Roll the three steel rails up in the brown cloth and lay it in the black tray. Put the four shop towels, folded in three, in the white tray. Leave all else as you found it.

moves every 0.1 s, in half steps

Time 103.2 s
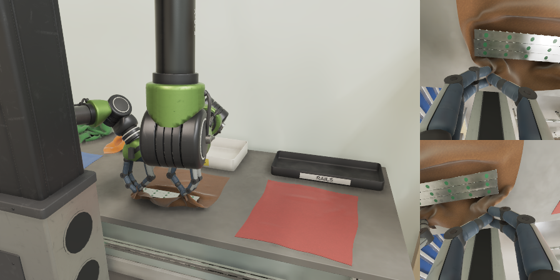C521 R483623469495599486593499462000t500496641i512506644m488504644e488551386 L449627480496599488594500467000t500504640i512493644m488493643e378552429

R504496515493500503500 L505492513493500503500
R504496515493500503500 L505494513493500503500
R505498513493500503500 L504494515493500503500
R504498515494500501500 L505498513493500503500
R505500513493500503500 L504498512493500503500
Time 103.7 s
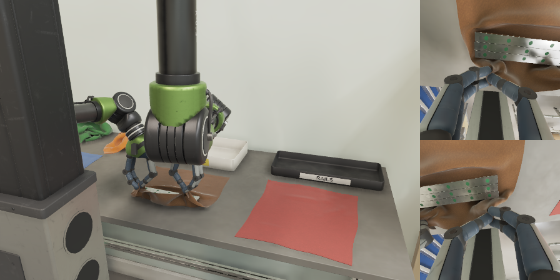C521 R484622472493598481593499462000t500496641i512506644m488504644e489552392 L450626482494598483594500467000t500504640i512494644m488493643e382552433

R505500513493500503500 L505498513493500503500
R506500516493500503500 L504498512493500503500
R504500515493500503500 L505500513493500503500
R504500515493500503500 L505500513492500502500
R504500515493500503500 L504500512492500502500
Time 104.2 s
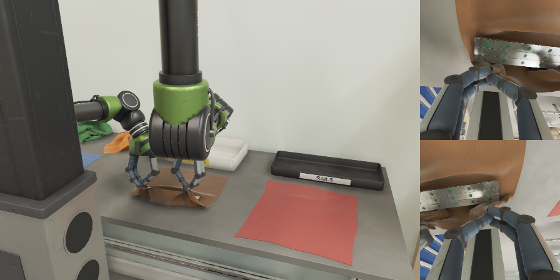C521 R485623475492597477593499462000t500496641i512506644m488504644e490552398 L451626485492597479594500467000t500504640i512494644m488493643e385552437

R505500513493500503500 L504500512492500502500
R504500515492500502500 L504500512492500504500
R505502513492500502500 L504500512492500504500
R504502515492500502500 L505500513492500504500
R505504513493500503500 L504502512493500503500
